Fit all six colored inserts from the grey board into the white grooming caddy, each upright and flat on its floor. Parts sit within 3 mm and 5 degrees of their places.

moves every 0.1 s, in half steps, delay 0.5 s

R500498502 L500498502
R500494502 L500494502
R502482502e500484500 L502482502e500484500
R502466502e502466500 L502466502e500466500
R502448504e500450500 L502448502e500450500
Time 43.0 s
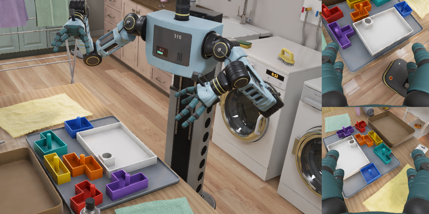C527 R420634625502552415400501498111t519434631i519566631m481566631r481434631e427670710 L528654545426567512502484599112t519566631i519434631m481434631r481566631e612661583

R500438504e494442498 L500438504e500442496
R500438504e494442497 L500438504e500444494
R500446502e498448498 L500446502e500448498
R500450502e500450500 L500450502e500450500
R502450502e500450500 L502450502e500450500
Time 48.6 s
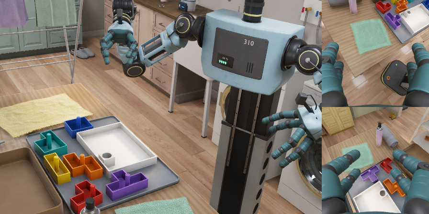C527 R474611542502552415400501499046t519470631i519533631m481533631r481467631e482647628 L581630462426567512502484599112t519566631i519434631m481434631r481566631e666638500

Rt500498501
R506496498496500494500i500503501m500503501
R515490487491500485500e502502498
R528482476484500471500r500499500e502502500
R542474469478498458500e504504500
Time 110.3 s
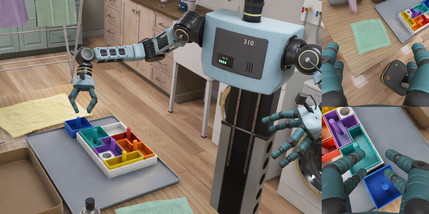C527 R435684592504574432400501495031t519476631i519524631m481523631r481477631e502644663 L581630462426567512502484599112t519566631i519434631m481434631r481566631e665637500

R495522508502510502500
hold
R502502502
hold
hold
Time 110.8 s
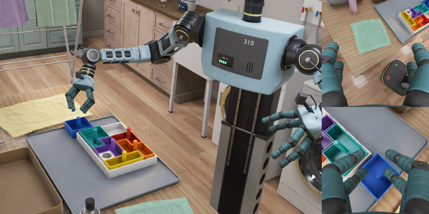C527 R429688598485574434403501523031t519476631i519524631m481523631r481477631e508647664 L581630462426567512502484599112t519566631i519434631m481434631r481566631e665637499

R502510498
R502522498t500506500i500494500m500495500r500505500
R502530498e498504496
R502530500498500500500t500506500i500494500m500495500r500505500e500504496
R502526502t500506500i500494500m500495500r500505500
R502518502t500506500i500494500m500495500r500505500
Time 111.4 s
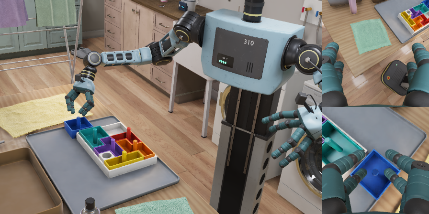C527 R429691599482574436404500528031t519476631i519524631m481523631r481477631e510648664 L581630462426567512502484599112t519566631i519434631m481434631r481566631e665637500

Rt500506500i500494500m500495500r500505500
Rt500506500i500494500m500495500r500505500
Rt500506500i500494500m500499500r500505500
Rt500506500i500494500r500500499
Ri500494499m500500499r500500499
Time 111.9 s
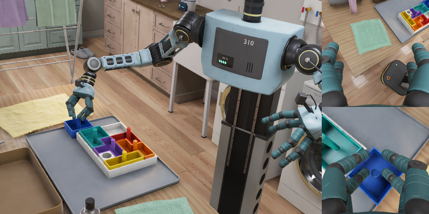C527 R429697599482574435404500527017t519484631i519517631m481518631r481482631e509649663 L581630462426567512502484599112t519566631i519434631m481434631r481566631e665637499

Rt500502498i500496497m500493497r500507497
Rt500502498m500492498r500508498
Ri500496498m500493498
hold
hold
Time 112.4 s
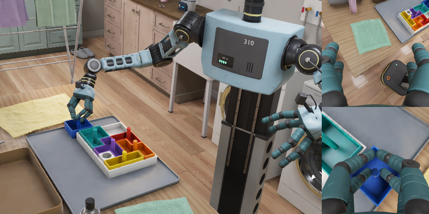C527 R429698599482574435404500528000t519493631i519508632m481515632r481486632e510649663 L581630462426567512502484599112t519566631i519434631m481434631r481566631e665637499

hold
R502488502
R502474502
R502450502
R506430500
R524416496
R550412492
R579426488
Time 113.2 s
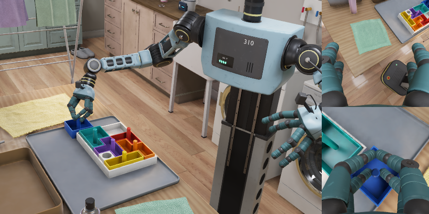C527 R429697599482574435404500528000t519494631i519507631m481514631r481487631e510649663 L581630462426567512502484599112t519566631i519434631m481434631r481566631e665637500

R601448484
R615474481
R619494480
R613514481
R601526484
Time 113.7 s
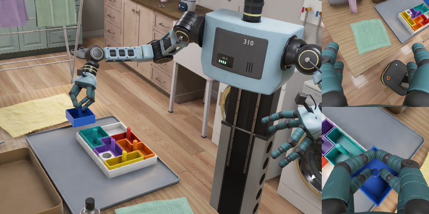C527 R432682598481574435404500528000t519494631i519507631m481514631r481487631e512646667 L581630462427567512502484599112t519566631i519434631m481434631r481566631e665637500

R575536488e573516486
R548542492e553520480
R522540496
R508530499
R502516500
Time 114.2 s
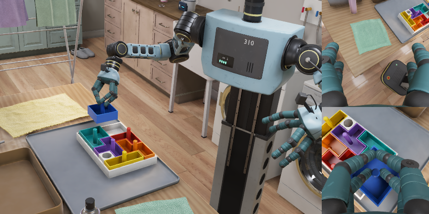C527 R456677594481574436404500528000t519494631i519507631m481514631r481487631e530646671 L581630462426567512502484599112t519566631i519434631m481434631r481566631e665637499

hold
hold
R500500502
hold
hold
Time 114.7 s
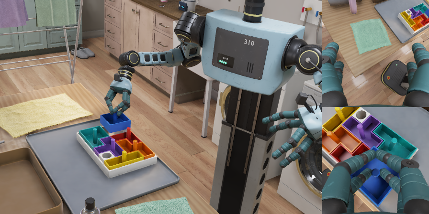C527 R467685592481574435404500528000t519494631i519507631m481514631r481487631e542649668 L581630462426567512502484599112t519566631i519434631m481434631r481566631e665637499

R500502502
R498504504500498498500
R498512504
R500520502
R500528502
R500530502
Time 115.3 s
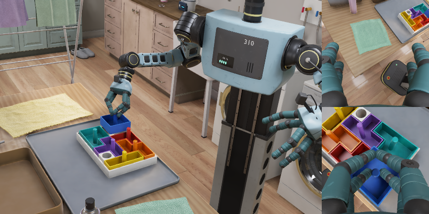C527 R467686591482574435404500527000t519494631i519507631m481514631r481487631e542649668 L581630462426567512502484599112t519566631i519434631m481434631r481566631e665637499

R500532502t500501499i500497498
R502530502
R502526502
R500520502t500502499i500497499
hold
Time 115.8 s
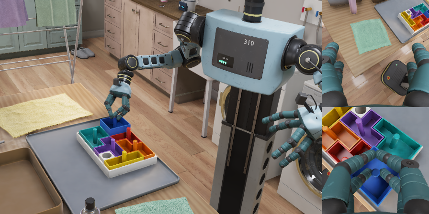C527 R467690592483574435404501527000t519494631i519507631m481514631r481487631e541650667 L581630462426567512502484599112t519566631i519434631m481434631r481566631e665637499

R500504502
hold
hold
Rt500501500i500498499m500495498r500505498
Rt500495501i500505500m500499499r500500499
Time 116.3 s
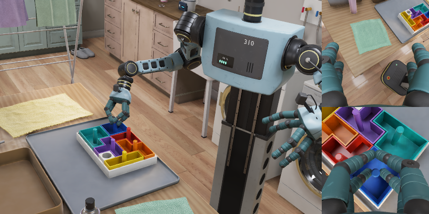C527 R467696592483574435404501527000t519494630i519507630m481514631r481487631e542651666 L581630462426567512502484599112t519566631i519434631m481434631r481566631e665637499

Rt500488501i500512501m500505500r500494500
Rt500487501i500513501m500507500r500493500
Rr500493500
Rr500496500
Rm500501500
hold
R500488502
R500468502
